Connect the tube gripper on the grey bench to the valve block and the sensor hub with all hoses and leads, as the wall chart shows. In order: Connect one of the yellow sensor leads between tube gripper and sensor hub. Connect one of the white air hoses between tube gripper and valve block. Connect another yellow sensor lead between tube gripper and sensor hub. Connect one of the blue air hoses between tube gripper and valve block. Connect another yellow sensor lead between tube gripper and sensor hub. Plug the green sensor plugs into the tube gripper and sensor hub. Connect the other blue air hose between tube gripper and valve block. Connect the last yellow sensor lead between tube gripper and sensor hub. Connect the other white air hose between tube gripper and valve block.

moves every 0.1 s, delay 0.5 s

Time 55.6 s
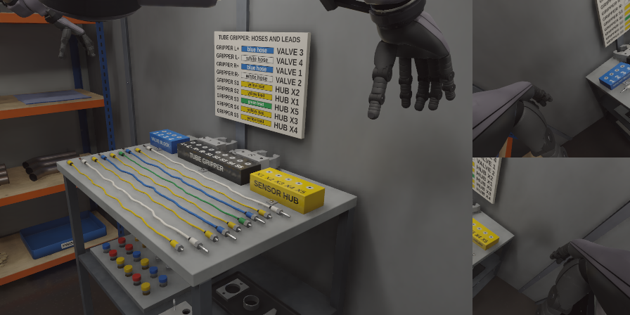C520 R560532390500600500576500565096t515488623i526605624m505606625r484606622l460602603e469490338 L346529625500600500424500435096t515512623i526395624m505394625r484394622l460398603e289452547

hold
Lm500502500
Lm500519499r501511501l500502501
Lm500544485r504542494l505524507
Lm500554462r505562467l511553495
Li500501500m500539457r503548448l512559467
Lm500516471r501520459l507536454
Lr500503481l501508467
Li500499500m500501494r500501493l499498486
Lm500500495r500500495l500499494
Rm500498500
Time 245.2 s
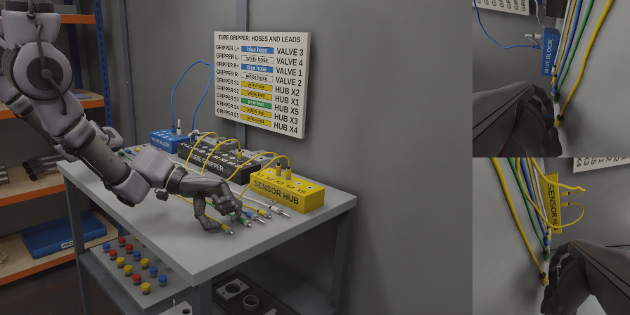C520 R496608435546565440588477542015t515526608i523567610m505544574r489540566l473538559e418521411 L387608560447565554445522419014t516474609i523433610m505457574r489460566l473462560e352521486

Rt502502501i500498500 Lt501499501i500502500
Rt502505501i500495500 Lt501496501i499505500
Li499505500
Ri500495500 Lt501497500i499505500
Ri499495500 Lt501498500i499505500
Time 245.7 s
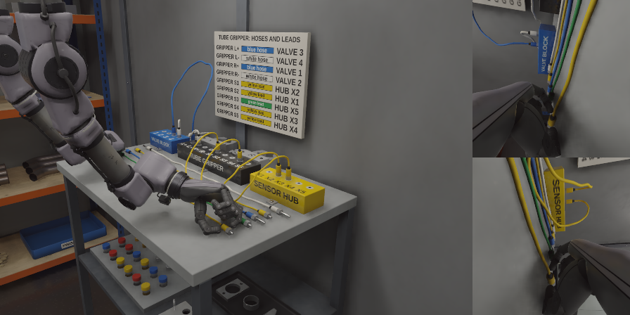C520 R496611435544565438589478540014t514526608i523567610m505544574r489540566l473538559e421521415 L387611560446565553447522418013t514473608i523433610m505457574r489460566l473462560e355521489

Rt501502500i499495500 Li499505500
Rt501503500i499495500 Lt501498500i499506500
Rt501504500i500495500 Lt501497500i500506500
Rt501500499i500499499 Lt501500499i500501499
Rt501503498i500497497m500500499r500500499l500500499 Lt501497498i500503497m500500499r500500499l500500499
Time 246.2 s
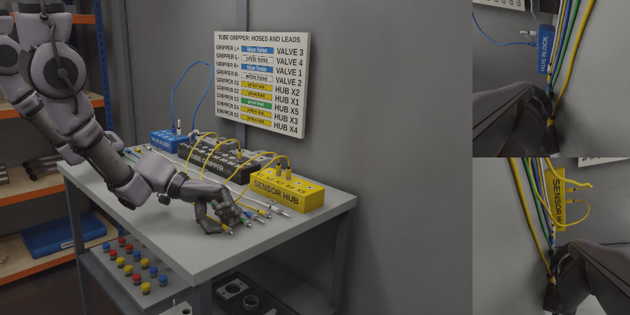C520 R495611435544565438589478540007t514531608i522561610m505544574r489540566l473538559e421521414 L387611559446565553447522418006t514469608i522439610m505457574r489460566l473462560e355521489

Rt501506497i499494496m500500497r500500497l500500497 Lt501493497i499506496m500500497r500500497l500500497
Rt501507497i499492496
Rt501506498i499493497m500500497r500500497l500500498 Lt501497499i500504498m500500497r500500497l500500497
Rt501503499i500496498m500500497r500500497l500500498 Lm500500497r500500497
Rt501504499i499495498m500500497l500500498 Lt501498499i500503498m500500497l500500498
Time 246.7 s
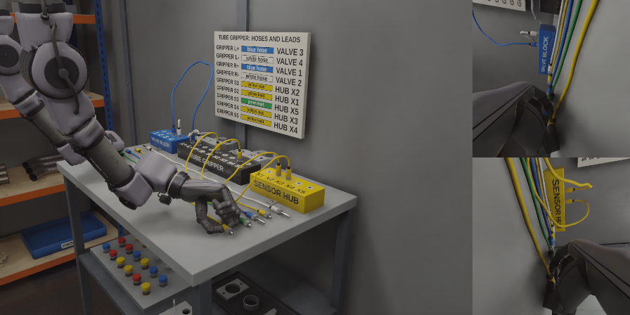C520 R496611435544565438589478540004t515532608i522557610m505544574r489540566l473538559e421521414 L387611560446565553447522418003t515468609i522443610m505457574r489460566l473462560e356521489

Rt501505498i499494497m500500497r500500497l500500498 Lm500500497r500500497l500499498
Rt501506498m500500497l500501498 Lm500500497r500499498
Rt501507497i499493496m500500497r500501497l500501498 Ll500499499
Rm500500497l500501498
R499496500t502510496i499489494 L500495499t501496499i500505498m500499498r500499499l500499499
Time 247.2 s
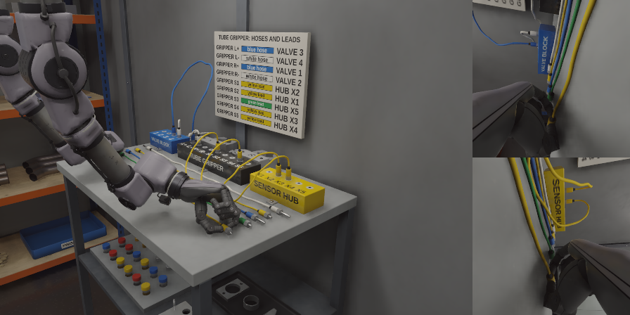C520 R496611435544565438589478540002t515533608i522556609m505544569r489540561l473538555e421521414 L387611560446565553447522418002t515468608i522444609m505457569r489460561l473462555e355521489

R498487500t502511495i499488493m500501498r500501499l500501499 L499486498t501495498r500499498l500499498
R497479500503498503500t502509497i499490495l500501499 L499480496497501498500t501494498i500506497m500499498
R495477500507496507500t502505499i499493497m500501499r500501499 L500477496492503494500r500499498
R495478501510495509500t502506498i499493496r500501499 L501478496489505492500l500499499
R496481503511494510500t502508497i499492495 L503481497489507490500t501493498i499508496m500500499
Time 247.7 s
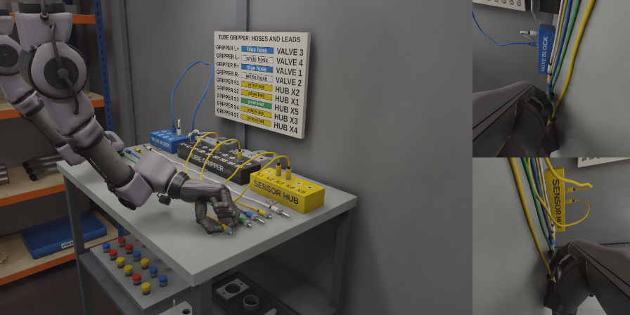C520 R496611435544565438589478540002t514533607i522556609m505544565r488541557l473539552e421521414 L387611560446565553447522418003t515468608i522444609m505457566r488459559l473461553e355521489

R497483504512493510500t502509496i499491494 L504483497488507489500t501491497i499509495
R497485503512493510500t502511496i499489493 L502485497488507490500t501490496i499510494
R497485503513493511500t503512495i499488492 L503485497488507490500t501492497i499509495
R497485503512493511500t503513494i499487491 L503485497488506490500t502490496i499510494
R497484503512493511500 L503484497487506490500t503489496i499511493
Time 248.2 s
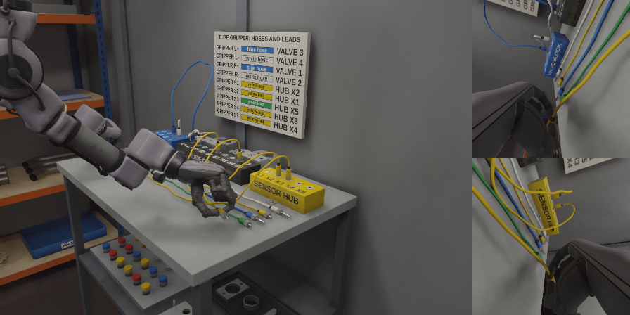C520 R493600436539577449589483543002t514533608i522556610m505545563r488543556l472540551e408520405 L388600557456577546444517419002t515467608i522444610m505455564r488457556l472460551e344519478

R497485503512494511500 L502484497487507490500t503488495i499513492
R496484503511494512500 L503484496487507490500i499513491
R496481504511493513500 L504482495486506491500t503487494
R495479505511493513500 L505479494485506492500
R494477506510493514500 L505477493484507492500
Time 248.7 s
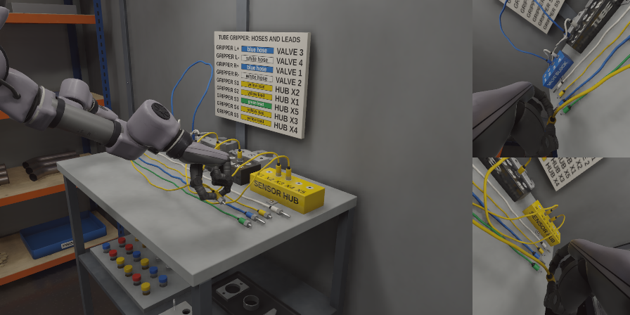C520 R491592438526593474585490552002t514534608i522556610m505545563r488543556l472540551e399516396 L390592555478593530437510423002t514467608i522444610m505455563r488457556l472459551e334516471

R493475506510493515500 L505475492484507492500
R493473506510494515500 L506473493484507493500
R493471506509494515500 L506470492483507493500
R492469507508493516500 L505469492483506494500
R493468507508493516500 L505468491483506494500
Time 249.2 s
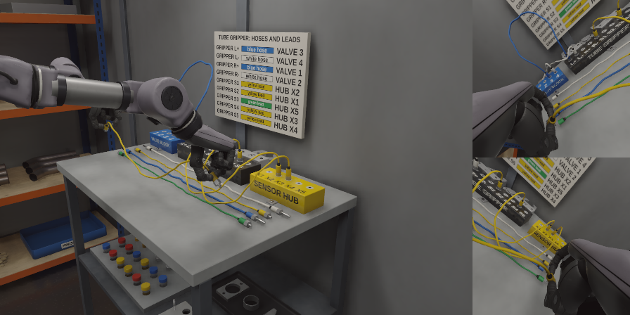C520 R488582441506600497579497561002t513534608i522556610m505545563r488543556l472540551e398515389 L393582551498600506428503430001t513466608i522444610m505455563r488457556l472459551e326514472

R493468507508494516500 L506468491483507494500
R492468508508494516500 L506468492483507494500
R493468508508493516500 L506468492483506495500t505488495i499514491
R493469507508494516500 L506469491483506495500
R493469506508494517500 L506469491483506494500
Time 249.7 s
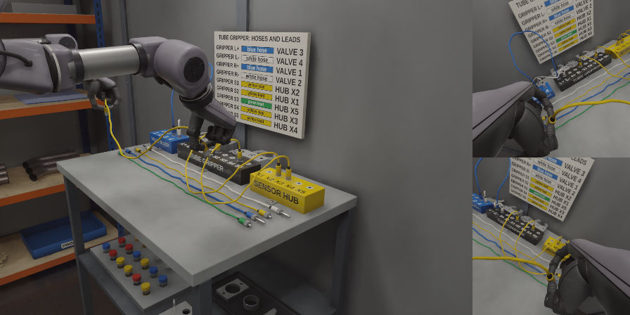C520 R482566446478597513570506572002t513534608i522555610m505545563r488543556l472540551e410513375 L397566546510597477420494441001t513466608i522444610m505455563r488457556l472459551e313511487

R495476505506495513500 L504476495486505496500
R499488502503498507500t505512495 L503488499
Rt504510496i499488492
R501501499t504506498i499492495 L499501500499499500500t503489496i499512492
Rt503505499i499493496 Lt503494498i499508495
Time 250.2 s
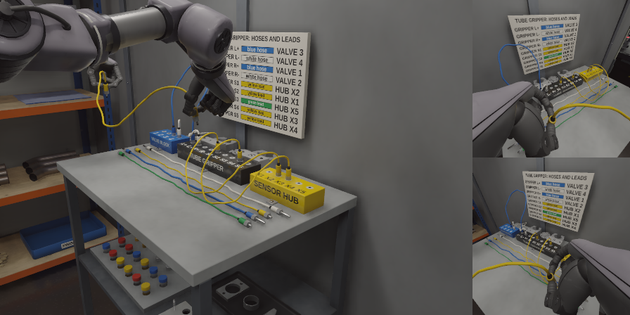C520 R476548451450584522557513581002t513534608i522555610m505545563r488543556l472540551e431506360 L401547539515584447411488455002t514466608i522444610m505455563r488457556l472459551e301501512

Lt503495498i500507495
hold
hold
L501501501
hold
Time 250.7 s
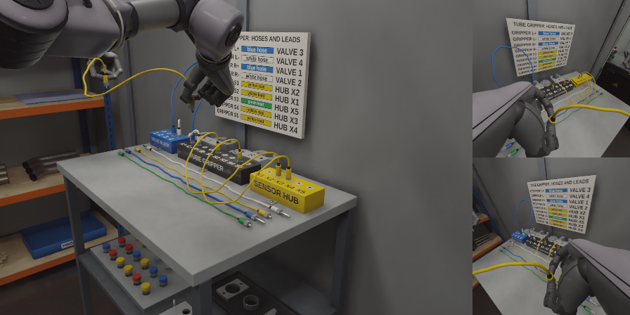C520 R475543452442578523553514584002t515533608i522555610m505545563r488543556l472540551e440501355 L402542537515578439410486460002t514467608i522444610m505455563r488457556l472459551e298495523

hold
hold
hold
hold
hold
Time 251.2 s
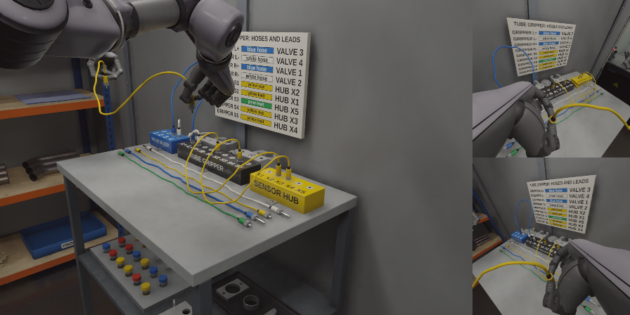C520 R475543452442578523553514584003t515533609i522555610m505545563r488543556l472540551e440501355 L402543538515578439410486459002t515467608i522445610m505455563r488457556l472459551e298495523

hold
B501497500
B502488500
B503474500
B503461501
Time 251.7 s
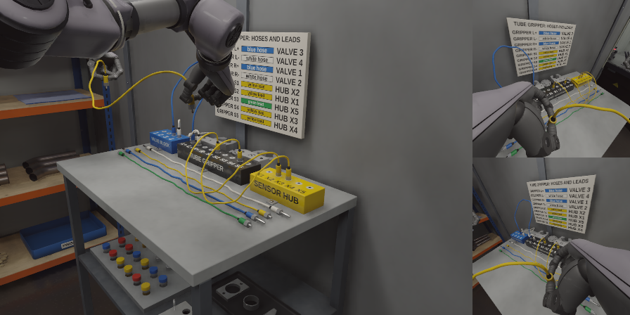C520 R475543452442578523553514584003t515533609i522555610m505545563r488543556l472540551e440501355 L402543538515578439410486459002t515467608i522445610m505455563r488457556l472459551e298495523

B504451501
B506444501
B506440501
B506440501
B506443500
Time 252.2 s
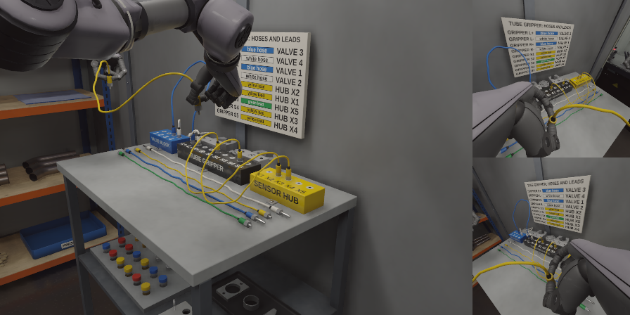C520 R481543447442578523553514584003t515533609i522555610m505545563r488543556l472540551e445501351 L407543533515578439410486459002t515467608i522445610m505455563r488457556l472459551e302495519

B505450500
B504459501
B503472501
B502485500
Lt500494498 B505496500
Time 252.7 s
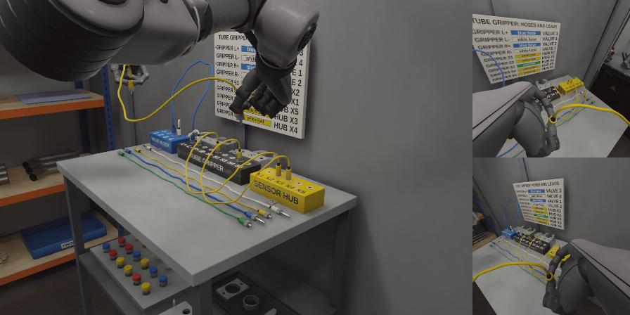C520 R504543424442578523553514584003t515533609i522555610m505545563r488543556l472540551e467501330 L430543510515578439410486459002t515467608i522445610m505455563r488457556l472459551e324495497

B516501502
B532501503
L502499502 B544501504
B549500505
B544500505
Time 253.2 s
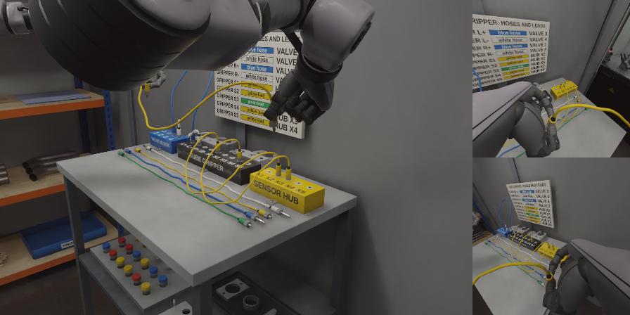C520 R516543413442578523553514584003t515533609i522555610m505545563r488543556l472540551e481501316 L442543498515578439410486459002t515467608i522445610m505455563r488457556l472459551e338495483

B531500503
B513500501
hold
hold
hold
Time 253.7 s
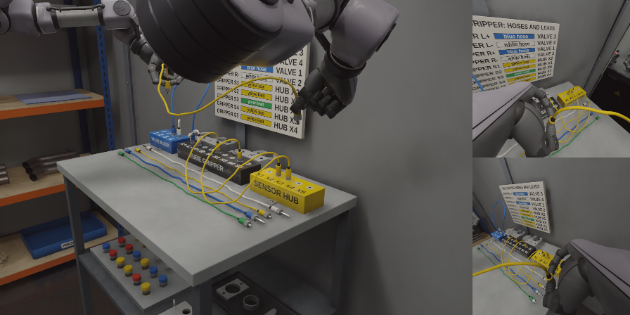C520 R530543428441578522551514585003t515533609i522555610m505545563r488543556l472540551e495501329 L455543513516578440411486458002t514467608i522445610m505455563r488457556l472459551e350495494

hold
hold
hold
R503502520501498502500 L523502500498503499500
R506503541502495503500 L546503499496506498500
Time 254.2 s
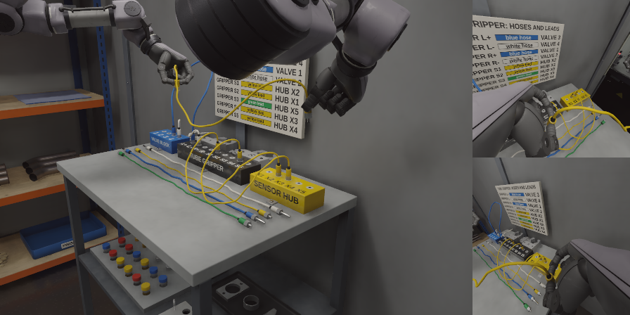C520 R535543432441578522551514585003t515533609i522555610m505545563r488543556l472540551e502501334 L459543516516578439411486457002t514467608i522445610m505455563r488457556l472459551e356495499

R510501550502493503500t501508497i500492495 L557501499495508498500t502493498i499508495
R508503550502493504500t501509496i499491494 L556502497495509498500t503492497i499509494
R507505547502494504500t501510495i499490493 L554504497496508498500t503490496i499510493
R506509547502494504500t502511495i499489492 L552508497496508498500t503489496i499511493
R506518543502495503500t503512495i499488492 L548518498496507498500t503488495i499513492
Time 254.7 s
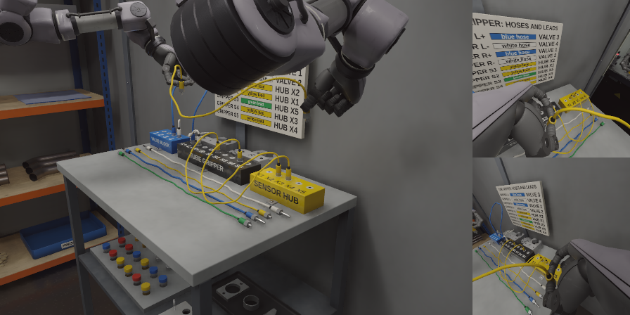C520 R535544437439576522549514586003t515533609i522555610m505545563r488543556l472540551e500506340 L465544516516576437409486460002t514467608i522445610m505455563r488457556l472459551e361501496

R505529538502496502500t503513495i499487491 L542530498497505498500t503487495i499513491
R503541527501497501500 L531541497498503499500
R502548518 L519548499500502500500
R501553511500500500500 L511553500
R501553507 L507552500
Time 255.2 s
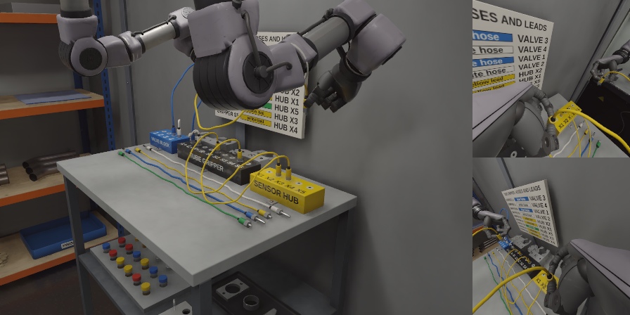C520 R539547464431571517537514592002t514533608i522555610m505545563r488543556l472540551e500520381 L495546514508570429404487476002t514467608i522445610m505455563r488457556l472459551e406520487

R501545504 L505545500
R501536503 L503537501
R501527502 L501527501
R501518500 L500518501
R500515499 L499515501t503486494
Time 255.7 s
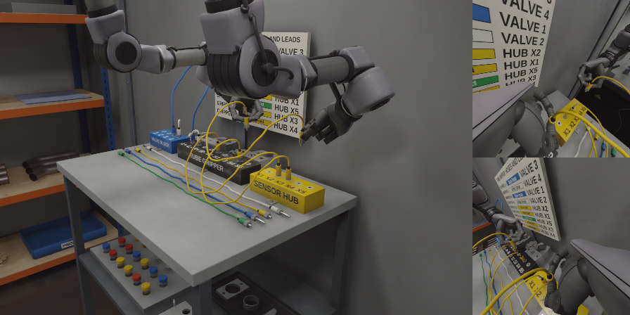C520 R540571476428568515532514594002t513534608i522555610m505545563r488543556l472540551e503519399 L508571513505567426402487482002t514467608i522445610m505455563r488457556l472459551e427518488

R500513499t504510496i499488492 L500513501t502490496i499510494
R501507500t504506498i500492495 L499508500t502493497i499507496
Rt503505498i499493495 L500503500
Lt502492497i499508495
Lt502490496i499510494
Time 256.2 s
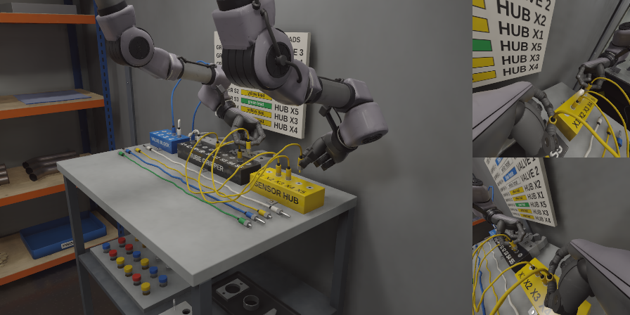C520 R540587477429568515532513594002t513534608i522555610m505545563r488543556l472540551e509516406 L509587513505567426403487482002t514467608i522445610m505455563r488457556l472459551e434516493

R500501500 Lt502488495i499512493
R500503500 L500502499501500500500t503487494i499513492
R500504500 L500504498502500500500t503486494i499514491
R500505499499501501500 L500505498503500500500
R500506500 L501505499503500501500
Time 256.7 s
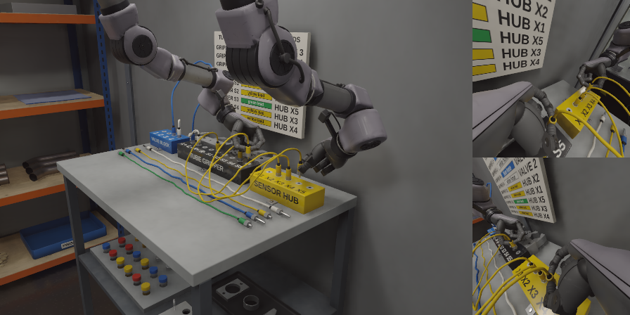C520 R540590477429569515533513594003t514533608i522555610m505545563r488543556l472540551e510515407 L509590513505568427403487481002t514467608i522445610m505455563r488457556l472459551e436515494

R500505500 L501505499
R500504500 L500505499
R500505500 L500504499
R500504500 L500505500
R500503500 L501504500
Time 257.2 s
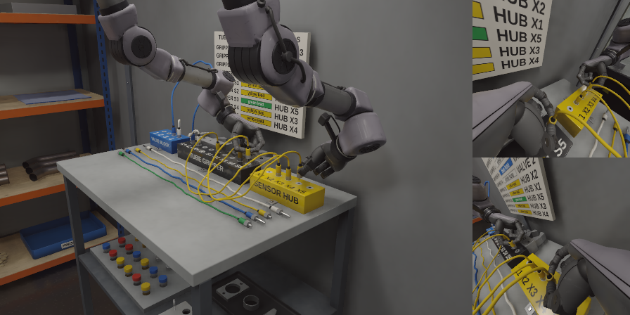C520 R540592477428568515533514593003t514533608i522555610m505545563r488543556l472540551e511515408 L509592513505571429403487480002t514467608i522445610m505455563r488457556l472459551e435515493

Rt502507498
Rt502508497i499492495
Rt502510497i499491495
Rt502511496i499490493
Rt502513495i499488492 L499502499501500499500t502487494i499513492
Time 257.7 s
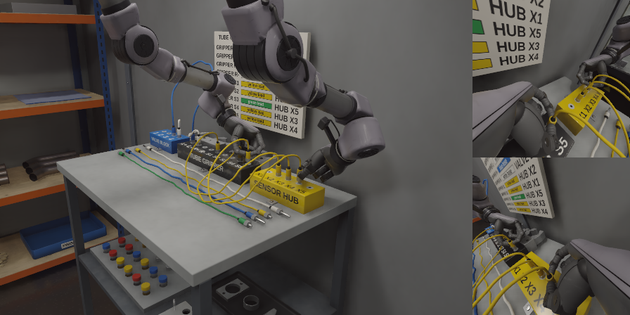C520 R540594477428568515534514593003t515532608i522555609m505545563r488543556l472540551e513514409 L509594513504571430403487480002t514467608i522445610m505455563r488457556l472459551e437515493

Ri499487492 L499501500504500498500t502488495i499511493
L499501500506501498500t502489496
Rt503513495 L500501500507501498500i499510494
L500501501506500498500t502490496
L499501500503500498500
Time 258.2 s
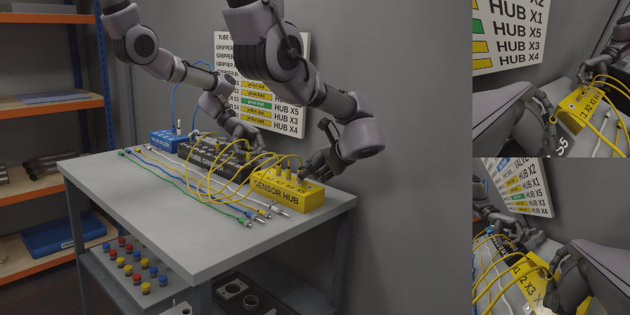C520 R540595477429568515534514593003t515533608i522555609m505545563r488543556l472540551e513514409 L509594513505571430403487480002t515467608i522445610m505455563r488457556l472459551e437515493

Li499509494
hold
Lt501491496
R499502499t504520490i499482486r500500501 Lt503484493i499515490m500500501r500500501l500501501
R499504499t505529483i498475478 L500503500t504475486i498522482m500500502
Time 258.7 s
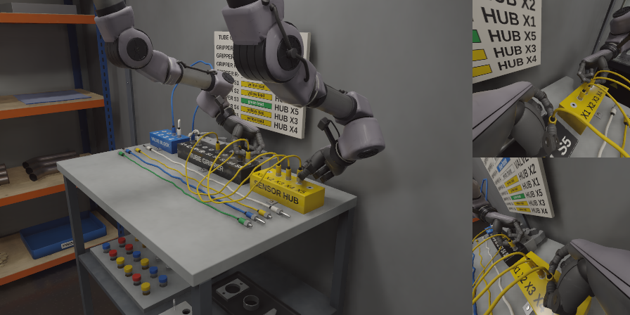C520 R540595477429568515534514593003t515533608i522555610m505545563r488543556l472540551e513514409 L509594513507578438402492480002t515467608i522445610m505455563r488457556l472459551e434517489

R499506499t506529482i498474477 L499505500t506470480i498527476m500500501
R499507499t506530482 L499507500
R498508498r500500499 L499508500m500500499r500500499l500499499
R497508498 L498508499t506470481
R498508498 L498509498
R498509499 L498509498
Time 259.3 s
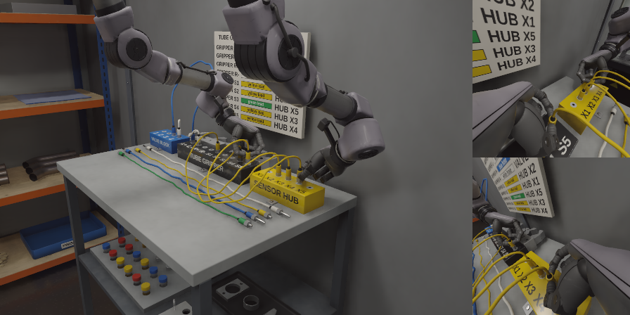C520 R540595477428568515534514593002t514533608i522555610m505545563r488543556l472540551e513513410 L509595513507578438402493480002t515467608i522445610m505455564r488457557l472460552e434517488

R498509498 L498509498
R500500500 L500500500500500500500
R499499499 L499500499
hold
hold
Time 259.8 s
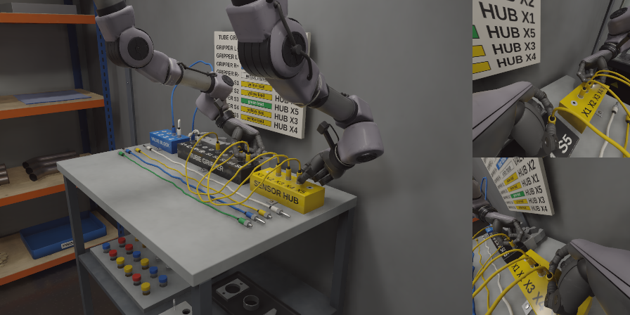C520 R540597477428568515533514593002t513533608i522555609m505545563r488543556l472540551e515512411 L509596513507578438402493480002t514466608i522444610m505455563r488457556l472459551e434516489

hold
hold
R499499500 L500499500
R500498500t506525484i498476480 L500498500t506473483i498525479m500500499
R500498500t506522487i498478483 L500498500t506476486i498524482
Rt506519488i498480484 Lt506478488i498522484
